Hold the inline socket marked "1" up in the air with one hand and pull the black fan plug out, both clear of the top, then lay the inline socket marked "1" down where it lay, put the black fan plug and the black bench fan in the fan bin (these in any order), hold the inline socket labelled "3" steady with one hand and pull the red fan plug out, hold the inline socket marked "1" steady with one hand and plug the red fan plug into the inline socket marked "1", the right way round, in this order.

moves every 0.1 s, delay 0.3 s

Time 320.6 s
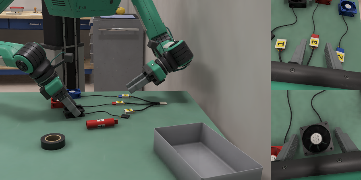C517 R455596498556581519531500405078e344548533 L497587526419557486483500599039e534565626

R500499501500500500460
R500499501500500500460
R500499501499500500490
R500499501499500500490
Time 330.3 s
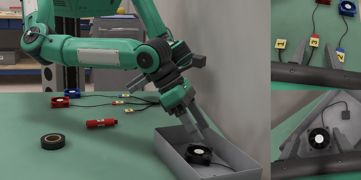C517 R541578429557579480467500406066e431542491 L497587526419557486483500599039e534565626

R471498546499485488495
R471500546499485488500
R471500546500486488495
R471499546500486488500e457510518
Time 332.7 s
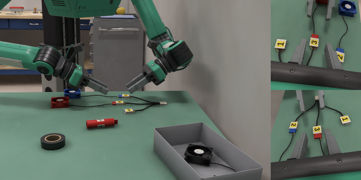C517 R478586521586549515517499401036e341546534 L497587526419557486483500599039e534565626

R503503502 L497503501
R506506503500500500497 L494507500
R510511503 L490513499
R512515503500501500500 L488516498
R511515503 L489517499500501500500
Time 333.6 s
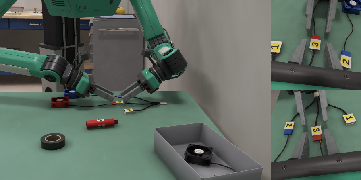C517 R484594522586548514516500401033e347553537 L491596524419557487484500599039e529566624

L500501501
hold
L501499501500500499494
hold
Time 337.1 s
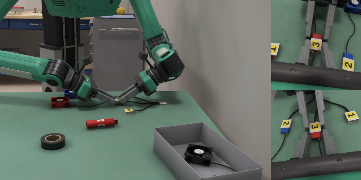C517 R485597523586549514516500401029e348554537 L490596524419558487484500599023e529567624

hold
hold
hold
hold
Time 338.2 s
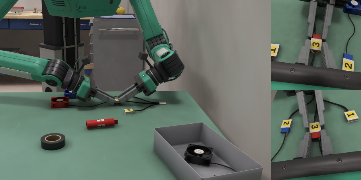C517 R484596522587548514515500401020e347553537 L489596524419557487484500599023e528567624

R493500504499508501500
R493499502500502501500
R494500497500493501500e498484471
R494501498500498502500e496489485
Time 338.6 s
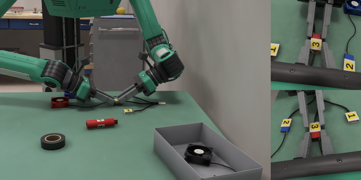C517 R484597522587547513515500401020e347554539 L489596524418556487484500599023e528567624

R493501502500506502500e493501514
R493499502499502501500e494495498
R494499498499494501500
R494500499500498501500
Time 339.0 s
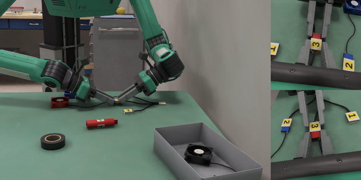C517 R484597522587548514515500401020e347552536 L490597524418556487484500599023e528567624

R493501502500506501500
R493500502500502501500e495494498
R494499498500494501500e500481468
R495500499500498502500e498489484
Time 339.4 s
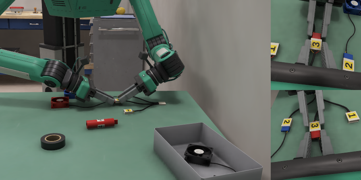C517 R483597522587547514516500401020e346551534 L490597524418556487484500599023e528567624

R497500503500506501500e495505516
R499499504499502500500e499498499
R500498499499494500500e505485469
R500499499500498500500
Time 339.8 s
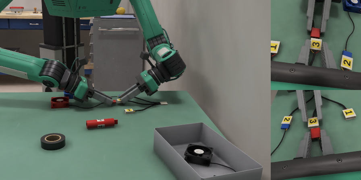C517 R482597522586548514516500401020e345548531 L492597524419558487484500599023e530566624

R499500504501506500500e496509519 L501500499
R498499506500505500500e497504512
R498498501499499500500e501492486
R500499498500497500500e503491481 L500500502
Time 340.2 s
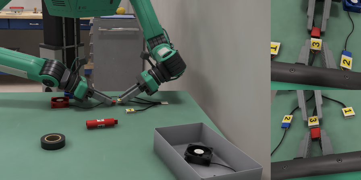C517 R482597522586548514516500401020e345547528 L492597524419558487484500599023e530566624

Re502496491
hold
hold
hold
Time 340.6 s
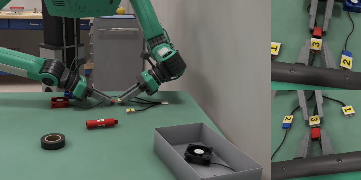C517 R481597522586548514515500401020e345544524 L492596524419558487484500599023e530566624

R500499501
L500501501
L500504501
L500505501500500500516
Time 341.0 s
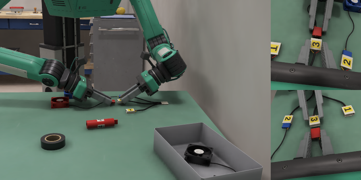C517 R481597522586548514515500401020e345544524 L492596525419558487484500599023e530566625

hold
hold
hold
R498496501 L501497501
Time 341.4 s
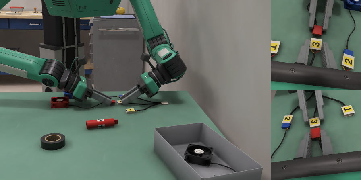C517 R481597522586548514516500401020e345544524 L492598525419558487484500599039e529566624

R496491501 L502492502
R495488496 L504486502
R496489488 L506480502e510495500
R499493480499499499500 L510478497500499500500
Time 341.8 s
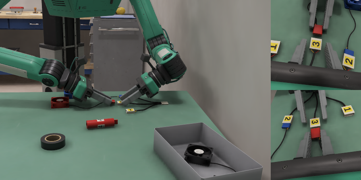C517 R481596522586548514515500401020e344543524 L492598524419558487484500599039e530566625

R502498476 L515480488500498500500
R503501475500499499500 L518486480500497501500
R503501475 L517493475500497501500
R503501478 L516497473499496500500
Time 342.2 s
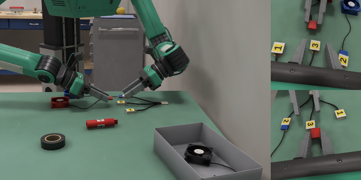C517 R480592515587548514516499401020e345536515 L496589523420558486483500598039e534563622

R502501484 L514498476499496500500
R501499490 L512499482500497500500
L509499487
L505499493499499499500
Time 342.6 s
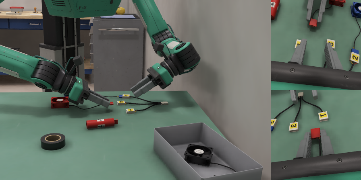C517 R481593505587547515517500401020e347537513 L503587512420557482478500597039e534558613

L502499498
R500499502
hold
hold
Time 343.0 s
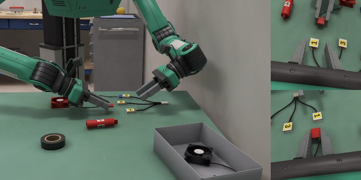C517 R481593503587547515517500401020e347537513 L506587506420557480476500597039e534555609

L497503501
R500499501 L494507500500501500500
L491512499500502500500
L489516499500503500500
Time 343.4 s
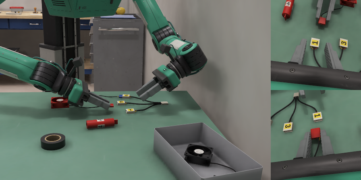C517 R481593503587547515517500401020e347537513 L506588506421557480476501597039e534555609

L490517500
L492514500500501500500
L495511500
L497508501
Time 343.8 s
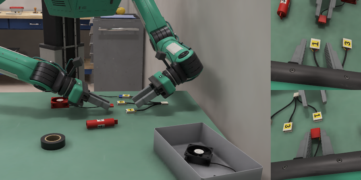C517 R481593503587547515517500401020e347537513 L502594505420557483479500598039e531555607

L498504501
hold
hold
L499499501500500500494
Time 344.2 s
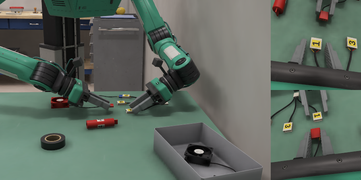C517 R481593503587547515517500401020e347537513 L501598505420557483479500598039e529555606

hold
hold
hold
L500499502500500500467
hold
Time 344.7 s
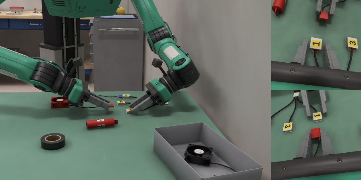C517 R481593503587547515517500401020e347537513 L500598505420557483479500598033e529555605

L500499501
hold
R501499501
R505502502500499499500 L496497503
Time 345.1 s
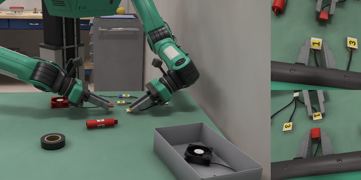C517 R481593503587547515517500401020e347537513 L500598505420557483479500598023e529555605

R510504504 L493495504500501499500
R512505504 L491494504500502500500
R511505503499500500500 L492494504500502500500
R506503503 L495496503
L498498502499501500500
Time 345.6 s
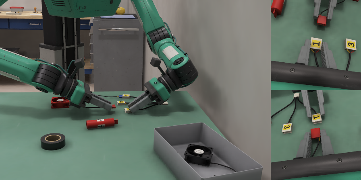C517 R484595503587546516518500402020e350541513 L498597506420558484480500598023e529556606

R500499502
hold
hold
R502500501501501499500
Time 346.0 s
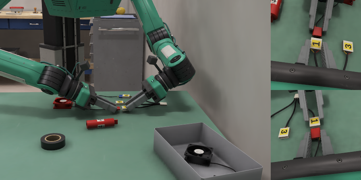C517 R487596504587546515518499402020e352542513 L497596506420558485482500598023e528556606

R503500501502501497500
R504500502
R504499502
R505499502
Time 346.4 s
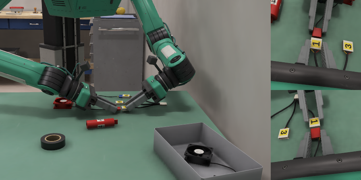C517 R487597504588544515517500401020e352544515 L497596506419557485482500598023e528556606

R504499502
R504499502
R504498502
L498498501500500501500
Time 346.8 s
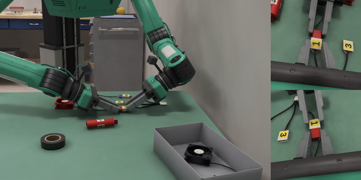C517 R489597504588544515517500401020e353545515 L497596506420558485482500598023e528556606

R503498502
hold
R502499502
hold
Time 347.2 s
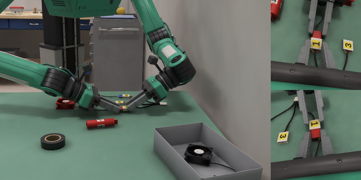C517 R490597504588544515517500401020e354545514 L497596506420558485482500598023e529556606

R504499502 L496499501
R506499503 L494499501
R507499503 L493498500
R507498503 L492498500
R508498503 L490498500
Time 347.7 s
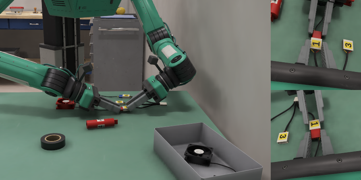C517 R490597504588544515517500401020e354545514 L497596506420558485482500598023e529556606

R508498503
R508498501500497499500
R508498500500496499500 L489498500
R508498504500502499500
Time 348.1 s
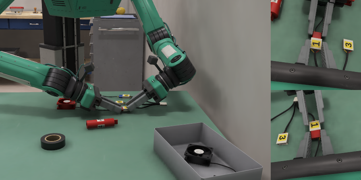C517 R491597504588545515517500401020e355545513 L497596506420559485481500598023e529556607

R507498507500508499500e502499497
R507498504500502498500e506497491
R508497500500494498500e511502492 L489498499
R508498502500498499500e508502494
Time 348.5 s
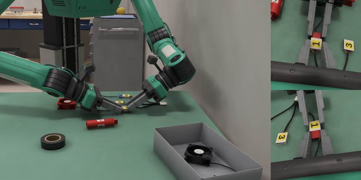C517 R491597504588546515516500401020e355544512 L497596506420559485482500598023e529556607

R507498506500506499500e504497493
R507498504500502498500e507495489
R507497500500494498500e511501492
R507498502500498499500e508501495 L490498499
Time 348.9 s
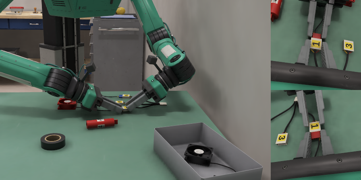C517 R492597504588545515517500401020e356541508 L497597506420559485482500598023e528556606

R506498506500506499500e504498495
R507497505500503499500e506498493
R508498501500494499500e509506498 L490498500
Re508507500
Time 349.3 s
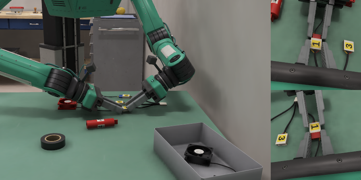C517 R492597504588545515516500401020e357538505 L497597506420559485482500598023e528556606

R507498504500503498500
R506498507500508498500e506494490
R506498506500503499500e507497492 L489498500
R508497503500497499500e508503497
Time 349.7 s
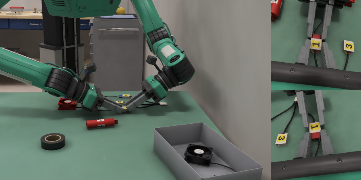C517 R492597504587545517519500402020e358537502 L497597506421559485481500598023e528556607

Re507506500
R508497503e506507501
R507497503500499498500e505507501
Re505507502
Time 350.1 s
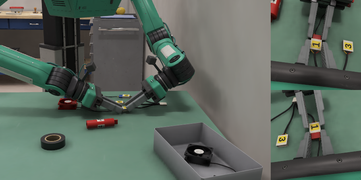C517 R492597504588545514516500401020e359534500 L497597506420559485482500598023e528556606

hold
hold
R506497503 L492498500
R504497503 L494498501
